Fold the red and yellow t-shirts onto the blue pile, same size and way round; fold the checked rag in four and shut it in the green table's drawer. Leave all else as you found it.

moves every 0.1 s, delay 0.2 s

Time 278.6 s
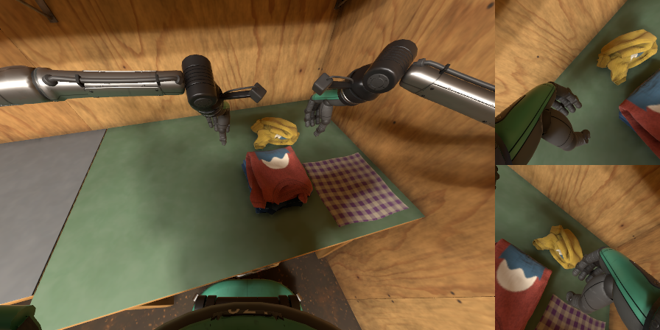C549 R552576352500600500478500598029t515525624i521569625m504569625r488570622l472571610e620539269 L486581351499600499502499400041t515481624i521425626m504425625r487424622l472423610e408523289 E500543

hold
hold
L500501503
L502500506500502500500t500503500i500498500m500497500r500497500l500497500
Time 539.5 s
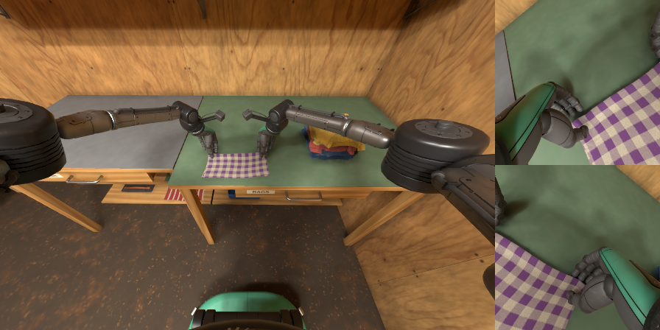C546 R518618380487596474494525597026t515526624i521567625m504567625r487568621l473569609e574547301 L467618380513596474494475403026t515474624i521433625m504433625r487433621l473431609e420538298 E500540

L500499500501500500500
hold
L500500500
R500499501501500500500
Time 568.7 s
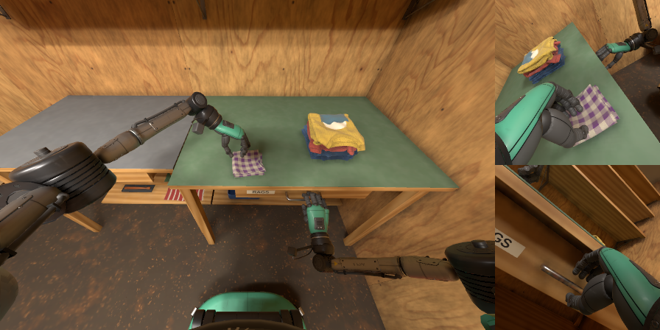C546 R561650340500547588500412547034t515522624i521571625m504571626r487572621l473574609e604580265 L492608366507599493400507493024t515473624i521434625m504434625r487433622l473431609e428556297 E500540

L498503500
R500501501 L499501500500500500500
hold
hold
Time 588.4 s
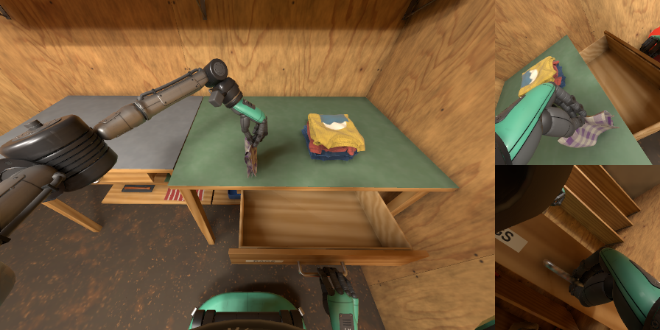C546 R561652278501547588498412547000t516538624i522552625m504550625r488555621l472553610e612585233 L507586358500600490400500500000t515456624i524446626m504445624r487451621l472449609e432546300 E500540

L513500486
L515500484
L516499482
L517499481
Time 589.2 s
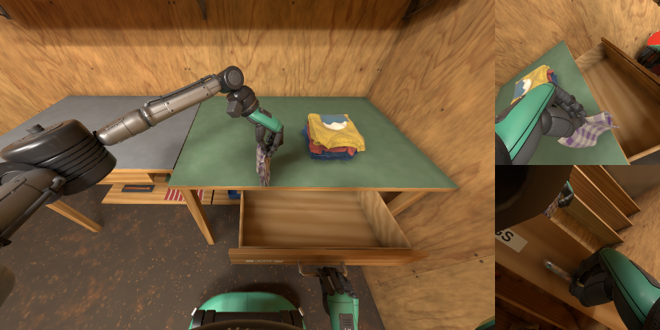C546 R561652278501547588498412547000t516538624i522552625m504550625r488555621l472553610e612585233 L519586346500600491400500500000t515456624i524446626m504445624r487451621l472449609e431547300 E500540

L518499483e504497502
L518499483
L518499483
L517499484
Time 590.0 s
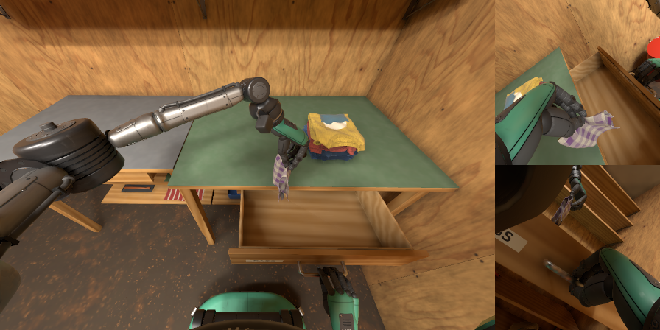C546 R561651278501547588498412547000t516538624i522552625m504550625r488555621l472553610e612584233 L533586333500600491400500500000t515456623i524446626m504445624r487451621l472449609e435547301 E500540

L519504482
L519506483
L519506483
L519507484e512500501
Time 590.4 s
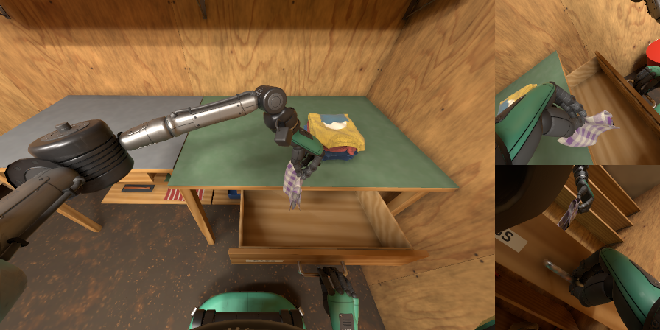C546 R561651278501547588498412547000t516538624i522552625m504550625r488555621l472553610e612584233 L541588325500600491400500500000t515456623i524446626m504445624r487451621l472449609e439548301 E500540

Rm500496497 L519507485e513499501
L518508488500500500500
Rr501498499 L518509489
L517510491
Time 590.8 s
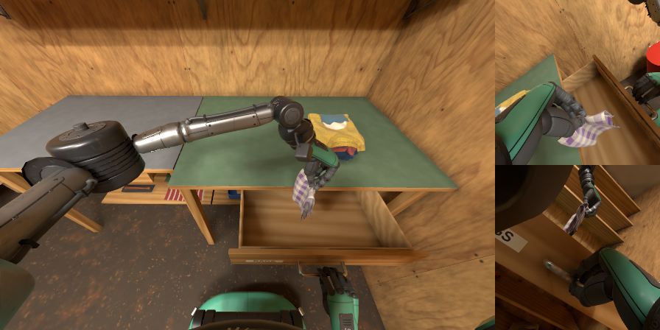C546 R561652278501547588498412547000t516538624i522552625m504550625r488555621l472553610e612585233 L549591319500600491400500500000t515456623i524446626m504445624r487451621l472449609e444548302 E500540

L517510493
L517512495
L518515495
L518518495
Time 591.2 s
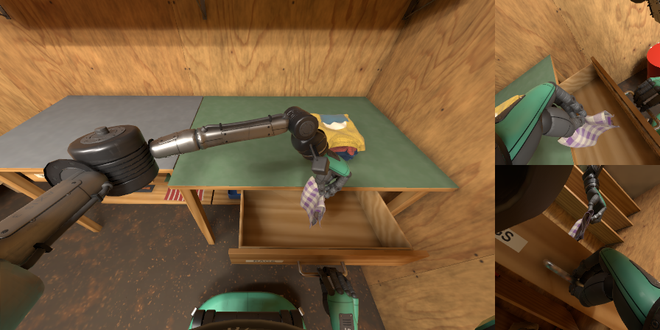C546 R561652278501547588498412548000t516538623i522552625m504550624r488555621l472553610e612585233 L556596316500600490400500500000t515456623i524446626m504445624r487451621l472449609e450550301 E500540

L516520496
L513520497
L511521498
L509521499
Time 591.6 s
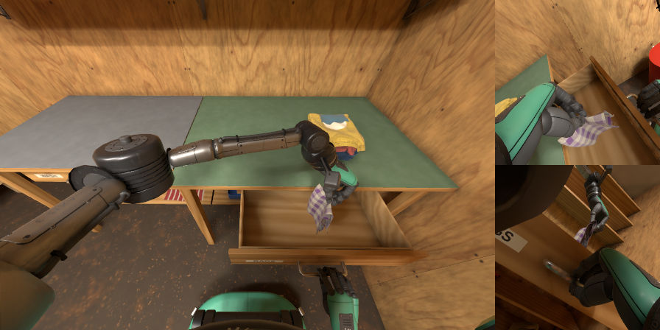C546 R561652278501548588498412548000t516538623i522552625m504550624r488555621l472553610e612585233 L562603315500600490400500500000t515456623i524446626m504445624r487451621l472449609e457553300 E500540

L507521499e508507497
L505521499e507506497
L503520500
L503516500
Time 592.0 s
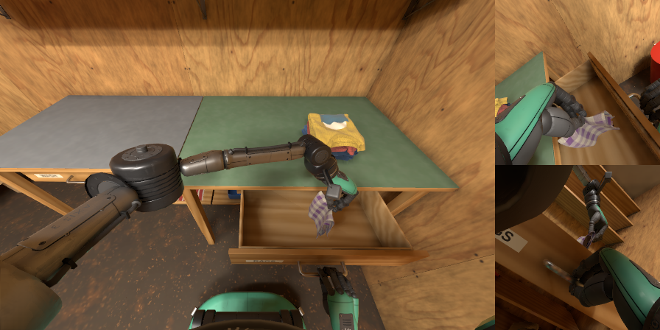C546 R561651278501547588498412547000t516538623i522552625m504550624r488555621l472553610e612584233 L566612314500600490400500500000t515456623i524446626m504445624r487451621l472449609e461557298 E500540

L501513499
L500507499
hold
hold
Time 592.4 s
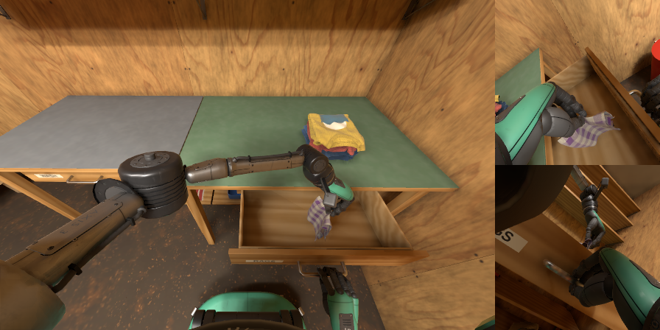C546 R561652278501547588498412547000t516538623i522552625m504550624r488555621l472553610e612585233 L567619314500600490400500500000t515456623i524446626m504445624r487451621l472449609e463560297 E500540

hold
hold
hold
hold
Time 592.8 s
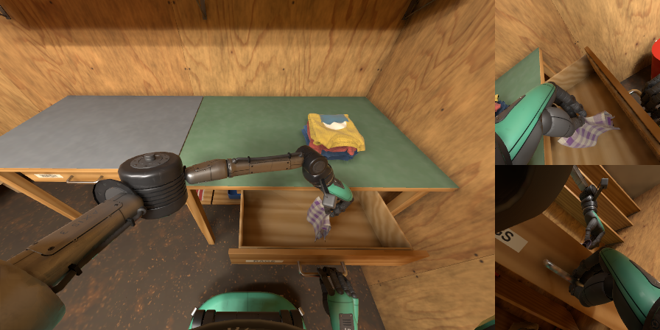C546 R561652278501547588498412547000t516538623i522552625m504550624r488555621l472553610e612585233 L567619314500600490400500500000t515456623i524446626m504445624r487451621l472449609e463560297 E500540

hold
hold
hold
hold
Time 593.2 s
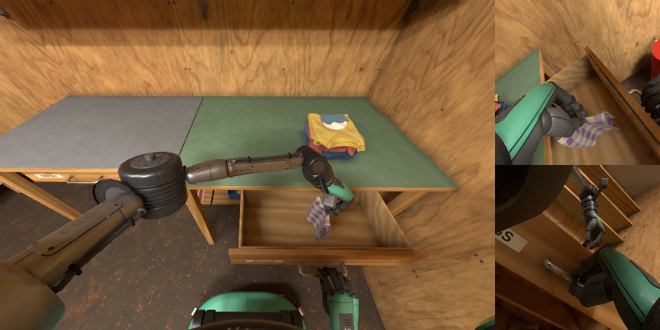C546 R561652278501547588498412547000t516538623i522552625m504550624r488555621l472553610e612585233 L567619314500600490400500500000t515456623i524446626m504445624r487451621l472449609e463560297 E500540

hold
hold
hold
hold
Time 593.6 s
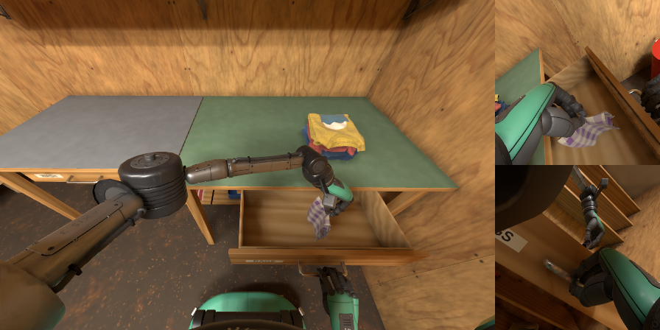C546 R561652278501547588498412548000t516538623i522552625m504550624r488555621l472553610e612585233 L567619314500600490400500500000t515456623i524446626m504445624r487451621l472449609e463560297 E500540

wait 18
L500502500
L500505501
L498509501
L497511501500500499500
L496513501
L495514500500500499500
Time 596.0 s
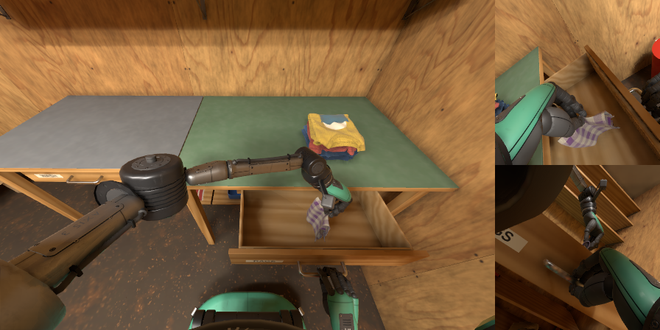C546 R561652278501547588498412548000t516538623i522552625m504550624r488555621l472553610e612585233 L566621315500600490400500500000t515456623i524446626m504445624r487451621l472449609e463561296 E500540

L494513500500500498500
L493512500500500498500
L492512500500500497500
L491511500500500497500
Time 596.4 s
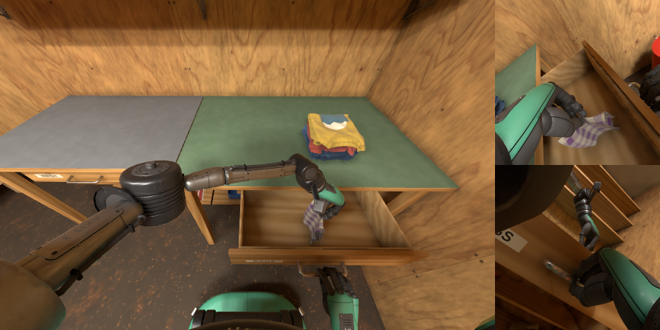C546 R561652278501547588498412548000t516538623i522552625m504550624r488555621l472553610e612585233 L564627315502600490400502500000t515456623i524446626m504445624r487451621l472449609e461565295 E500540

L490511499500500497500
L489510500500500497500
L488510500500499497500
L488510500500499497500e485506499
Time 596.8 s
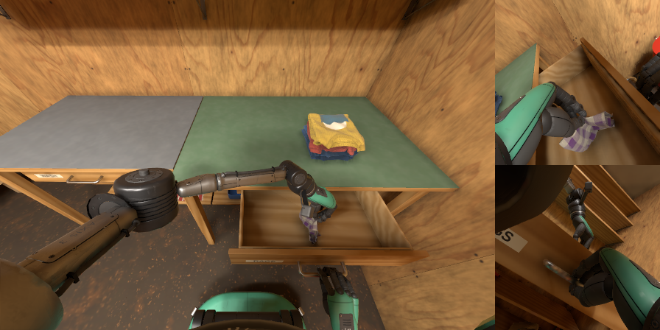C546 R561652278501548588498412548000t516538623i522552625m504550624r488555621l472553610e612585233 L561631315506599490400506500000t515456623i524446626m504445624r487451621l472449609e456569294 E500540

L488510500500500497500e486506498
L488510499500500496500e486507496
L488510500500500496500e486508495
L488510500500500496500
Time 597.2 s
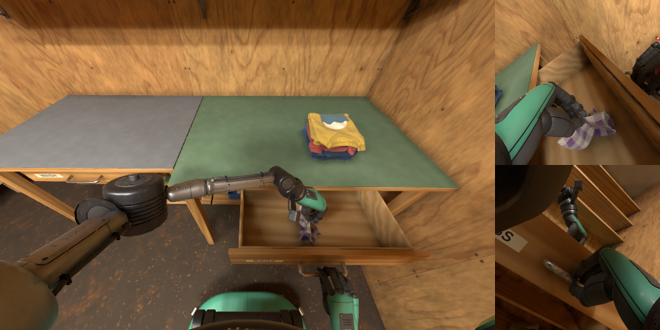C546 R561651278501547588498412547000t516538623i522552625m504550624r488555621l472553610e612584233 L556635315510599491401510500000t515456623i524446626m504445624r487451621l472449609e451571293 E500540

L489510499499500496500
L488510500500500496500
L488510500500500497500
L488510500500500497500
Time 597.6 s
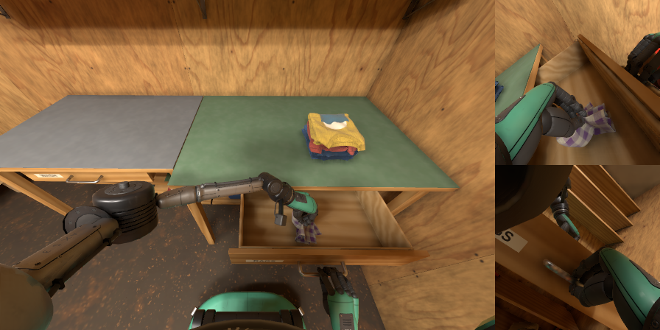C546 R561651278501548588498412548000t516538623i522552625m504550624r488555621l472553610e612584233 L551640315516598490401516499000t515456623i524446626m504445624r487451621l472449609e445575291 E500540

L488509499500499496500
L488509500500499496500
L488510500500500497500
L488510500500500497500
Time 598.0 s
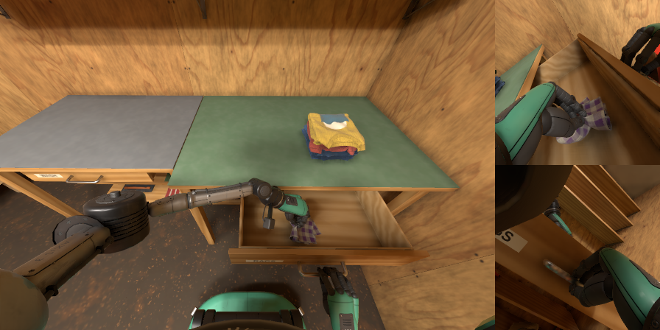C546 R561651278501547588498412547000t516538623i522552625m504550624r488555621l472553610e612584233 L546644315521597490402521499000t515456623i524446626m504445624r487451621l472449609e440579287 E500540

L488510499500500497500
L488509499500500497500
L489508500500500498500
L490508500500500498500
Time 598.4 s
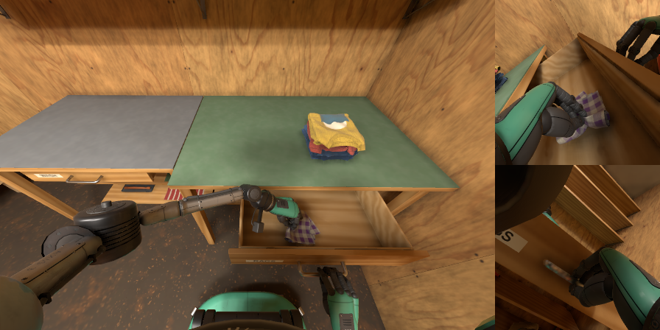C546 R561651278501547588498412547000t516538623i522552625m504550624r488555621l472553610e612584233 L541648315526596490403526499000t515456623i524446626m504445624r487451621l472449609e436582284 E500540

L492506500500500498500
Rt501526489i498492497m501496498r499499500l503492497 L494505500
L497503500
hold
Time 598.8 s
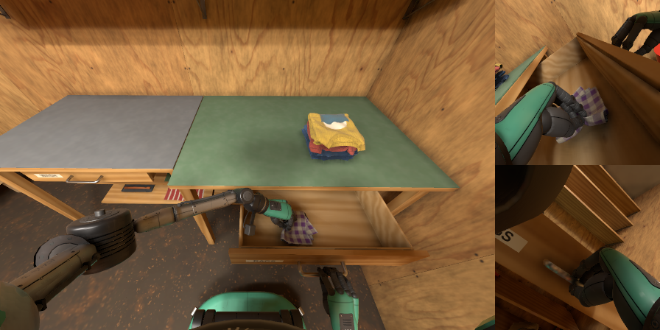C546 R561651278501547588498412547000t516538623i522552625m504550624r488555621l472553610e612584233 L537651315529595490404529499000t515456623i524446626m504445624r487451621l472449609e433585281 E500540

Rm501497498r500497499
Rl503492497
Rm500497498 Lt504473486
L500500500500500502500t503483492i497511495m501501499r500495501l499495501
L501500500500500504500t501503499i499495500m500493501r500486501l499488501
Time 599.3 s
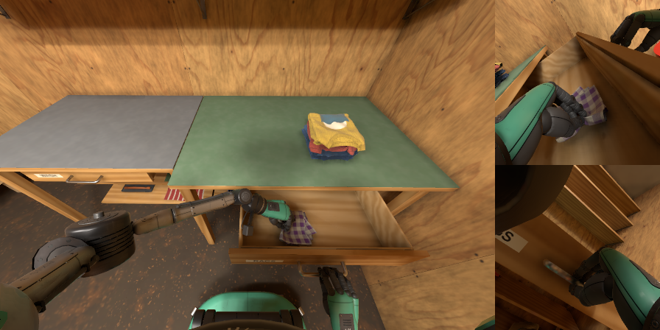C546 R561651278501548588498412548000t516539624i520552625m505551625r487555621l472554610e612584233 L536652315529595490404529499000t515456623i524446626m504445624r487451621l472449609e433585280 E500540

L502500500500500505500t500518501i498487500m500487502r500483500l500482500
L502501499500500505500t501521501i499485499m500488501r501489499
L501501499500500505500i498488499r500492499l501491500
L501501500500501505500t500507501i499495500m500498500e504492508
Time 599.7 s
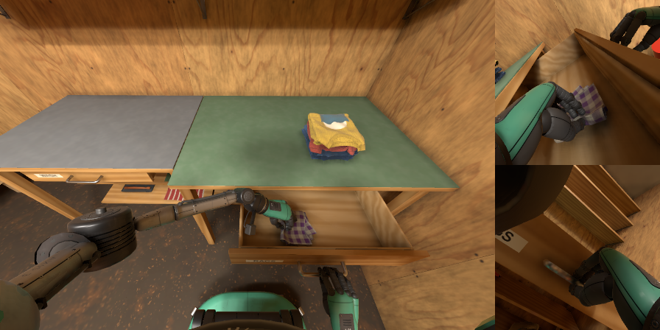C546 R561651278501548588498412548000t516539624i520552625m504551625r487555621l472554610e612584233 L537652315524597490403524499013t515465624i522438626m504435625r487436622l472435609e434584282 E500540

L502500500500501505500t500501500i499499500r500497500l500498500
L502500500500500505500i500501500
L501501499500500505500
L501501500500500505500
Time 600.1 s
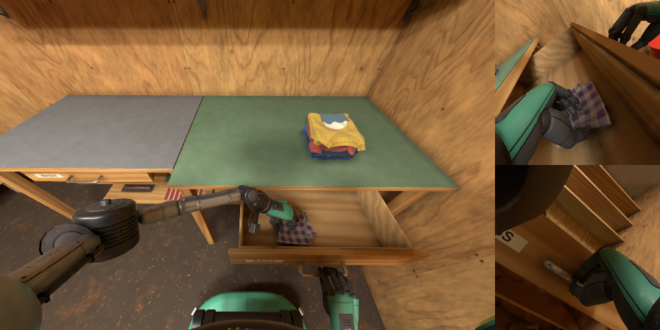C546 R561651278501548588498412548000t516539624i520552625m504551625r487555621l472554610e612584233 L537653315517598490401517500030t515476624i521430625m504431625r487431621l472429609e436581285 E500540

Rl502492497 L501501500500500505500
L502500499500500505500
Rr501497499 L501500500
Rt500526488
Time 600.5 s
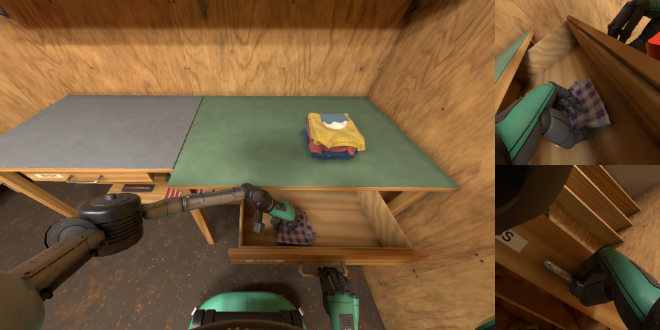C546 R561651278501547588498412548000t515538624i520552625m504551625r487555621l471553610e612584233 L537653315510599490401510499029t515475624i521431625m504431625r488431621l472429609e438579287 E500540

hold
hold
L501495499501501501500
L501490499
L502485499501500502500
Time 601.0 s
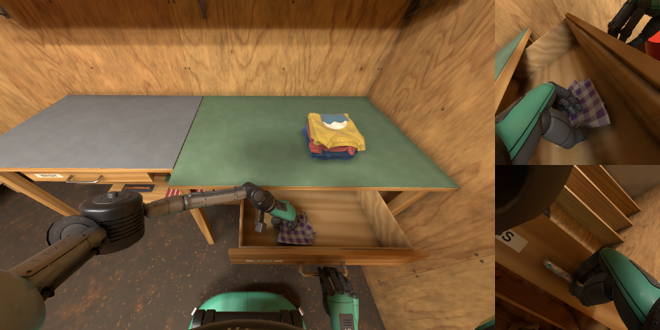C546 R561651278501548588498412548000t515538624i520552625m504551625r488555621l471553610e612584233 L537653315508599490400508499029t515475624i521431625m504431625r488431621l472429609e439578288 E500540

L501482499501500503500
L501479499502500503500
L500477500
L499476500501500501500e494485508
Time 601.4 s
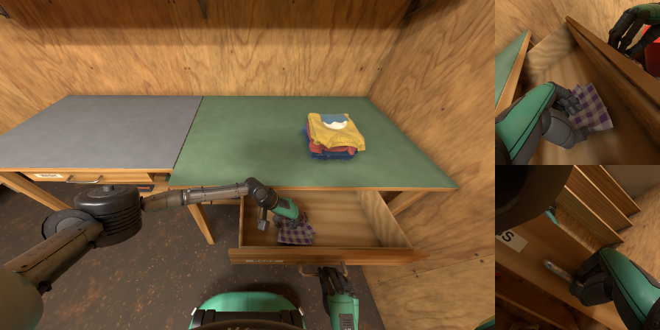C546 R561651278501547588498412547000t515538624i520552625m504551625r488555621l471553610e612584233 L537647315505600492400505500029t515475624i521431625m504431625r488431621l472429609e438575290 E500540

L498475499501500502500
L497475499
L496476498500500502500
L495476498
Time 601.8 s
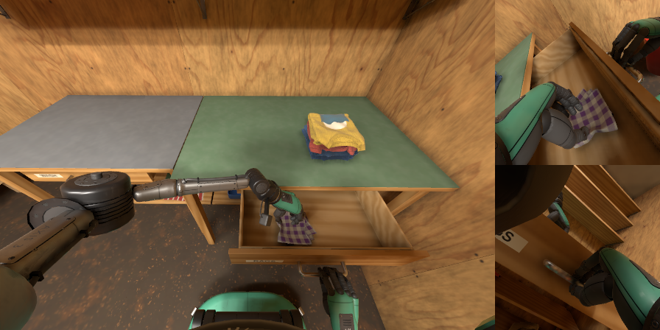C546 R561651278501547588498412547000t515538624i520552625m504551625r488555621l471553610e612584233 L537637315503600494400503500029t515475624i521431625m504431625r488431621l472429609e435569293 E500540

L495477498501501501500
L494478498501500502500
Rm500497499 L494478497
Ri500492497 L492479496501498501500
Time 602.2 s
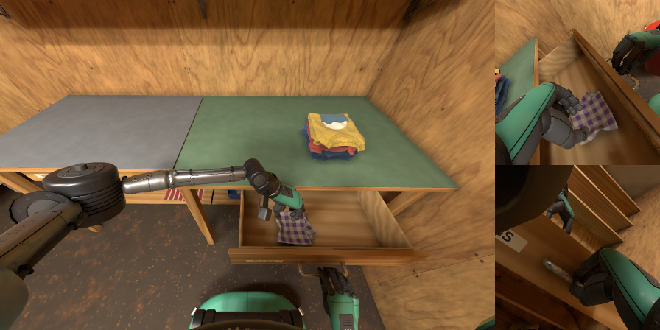C546 R561651278501547588498412547000t515538624i520552625m504551625r488555621l471553610e612584233 L535628314501600495400501500029t515475624i521431625m504431625r488431621l472429609e431565294 E500540

L491480496502496500500
L488482495502495501500
L487482493502495501500e483487499
L486483492502496500500
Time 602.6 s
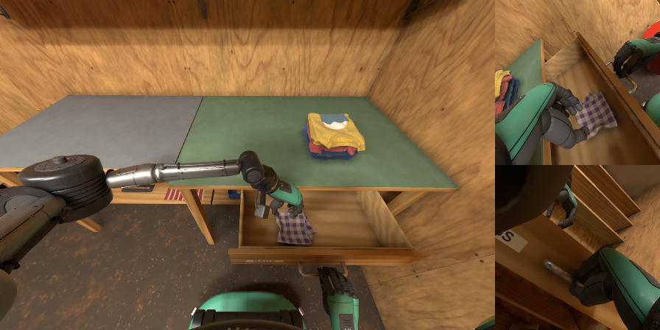C546 R561651278501547588498412547000t515538624i520552625m504551625r488555621l471553610e612584233 L531619313501600497400500496029t515475624i521431625m504431625r488431621l472429609e427561295 E500540

L486485493501496500500
L488489494501497501500
L492492496501498501500
L496495497500499500500
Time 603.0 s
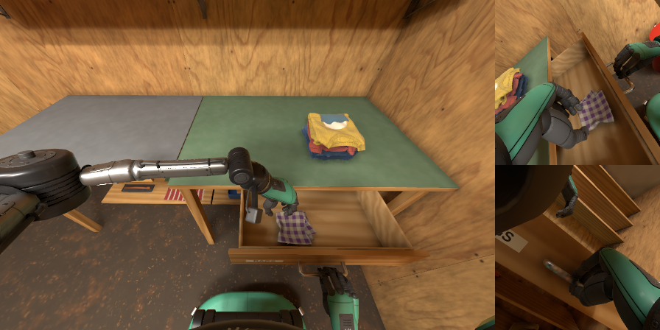C546 R561651278501547588498412547000t515538624i520552625m504551625r488555621l471553610e612584233 L525613310500600500401500489029t515475624i521431625m504431625r488431621l472429609e419556294 E500540

hold
Rl503492497
hold
L501500500
L505501500
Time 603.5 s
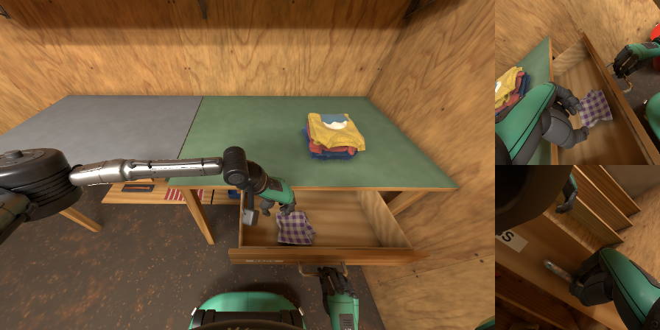C546 R561651278501547588498412547000t515538624i520552625m504551625r488555621l471553610e612584233 L523611309500600500401500488029t515475624i521431625m504431625r488431621l472429609e417555293 E500540

L511502501500501499500
L517503501500501498500
L521504502500501497500
L524505502500501497500
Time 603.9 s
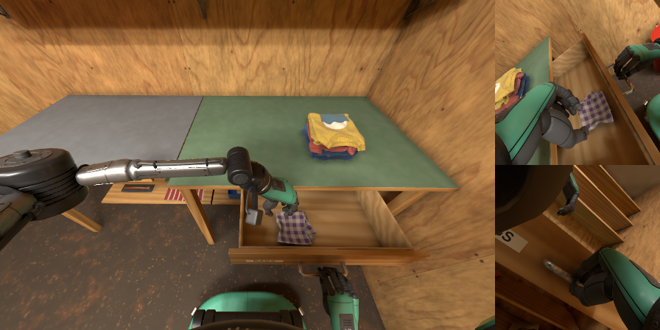C546 R561651278501547588498412547000t515538624i520552625m504551625r488555621l471553610e612584233 L526612310501600500401501489029t515475624i521431625m504431625r488431621l472429609e418556293 E500540

L525506502500502497500
L525507502500502497500
L525509502500502496500
L524510502500501496500
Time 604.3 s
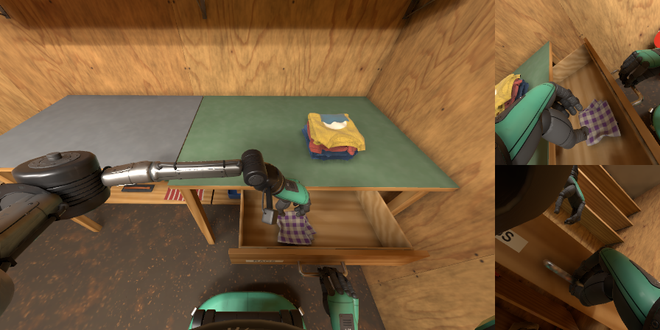C546 R561651278501548588498412548000t515538624i520552625m504551625r488555621l471553610e612584233 L536614310505600499400505491029t515475624i521431625m504431625r488431621l472429609e426559295 E500540

L523510501500501496500e519506502
L522510501500502496500
L522511501500502497500
L521513501500501497500
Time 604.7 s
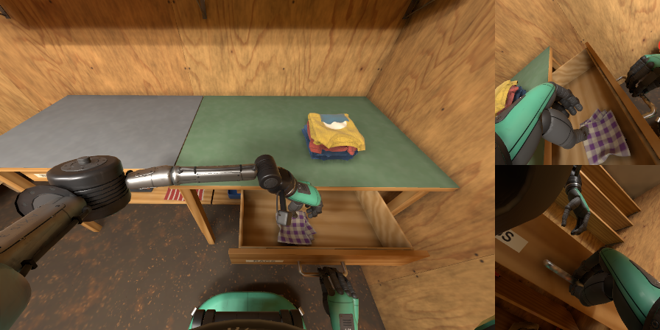C546 R561651278501548588498412548000t515538624i520552625m504551625r488555621l471553610e612584233 L546618311510599499401510493029t515475624i521431625m504431625r488431621l472429609e434562296 E500540

L521512501501501496500
L520513501501501497500
L521513500500502497500
L522515500500501497500
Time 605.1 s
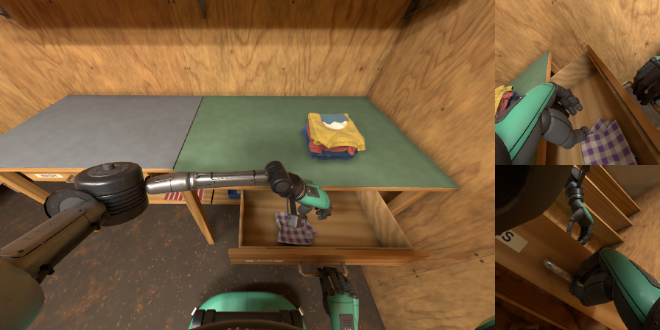C546 R561651278501548588498412548000t515538624i520552625m504551625r488555621l471553610e612584233 L555623312515599499401515496029t515475624i521431625m504431625r488431621l472429609e442566296 E500540

Rt500525488 L522516500500501497500
L521518500500501498500
L520519500500501498500
L518520500501501498500
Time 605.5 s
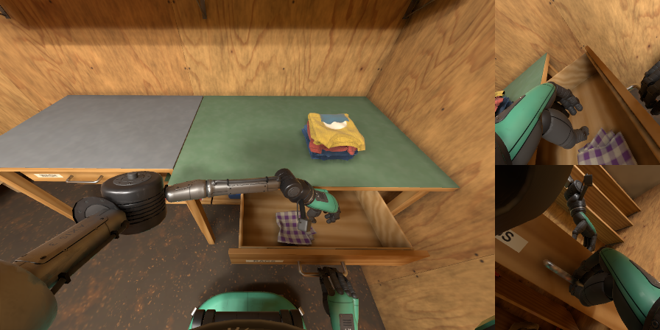C546 R561651278501548588498412548000t515538624i520552625m504551625r488555621l471553610e612584233 L564630312518598497402518498029t515475624i521431625m504431625r488431621l472429609e451570294 E500540

L515521500501501497500
L510522500
L505523500500500498500
L502522500
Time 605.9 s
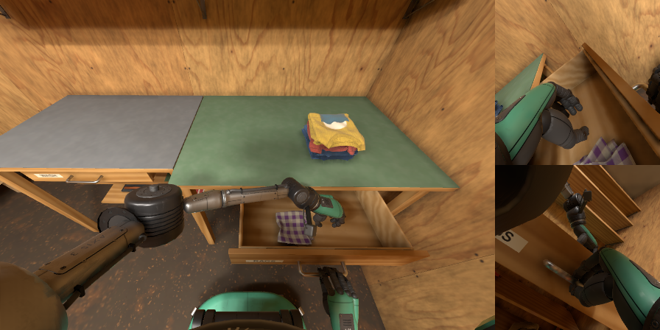C546 R561651278501548588498412548000t515538624i520552625m504551625r488555621l471553610e612584233 L571638312521598497402521499029t515475624i521431625m504431625r488431621l472429609e460575290 E500540

L501521500
L501517500
L500513500e506502496
Rt500525489 L500507499
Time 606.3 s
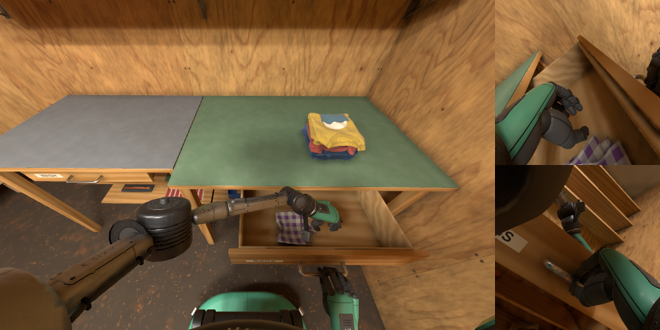C546 R561651278501548588498412548000t515538624i520552625m504551625r488555621l471553610e612584233 L572647312522598497402522499029t515475624i521431625m504431625r488431621l472429609e464579285 E500540

hold
hold
hold
L499502502
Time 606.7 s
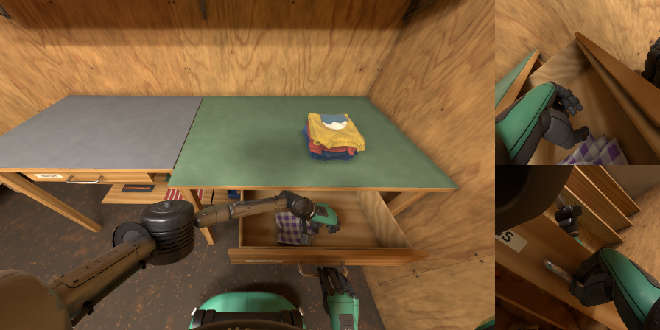C546 R561651278501547588498412547000t515538624i520552625m504551625r488555621l471553610e612584233 L572650312522597497402522499029t515475624i521431625m504431625r488431621l472429609e465580284 E500540

L499504503
L499505503
L499505502
hold
hold
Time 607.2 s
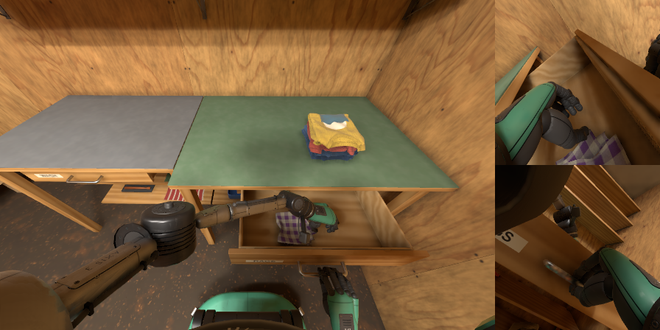C546 R561651278501547588498412547000t515538624i520552625m504551625r488555621l471553610e612584233 L571652313522598497402522499029t515475624i521431625m504431625r488431621l472429609e466581283 E500540

hold
L500502500
L500503500
hold
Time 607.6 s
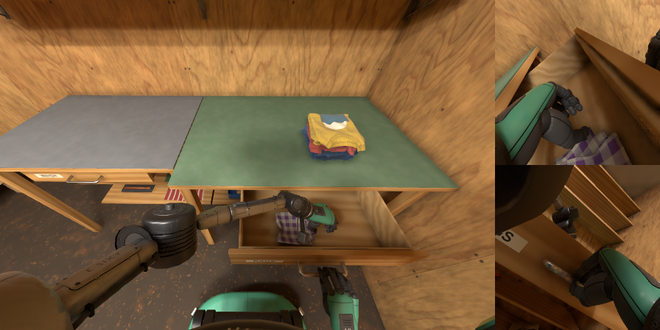C546 R561651278501547588498412547000t515538624i520552625m504551625r488555621l471553610e612584233 L571653313522598497402522499029t515475624i521431625m504431625r488431621l472429609e466581283 E500540

hold
L500500500
hold
L500501500
L500502500
L501502500
hold
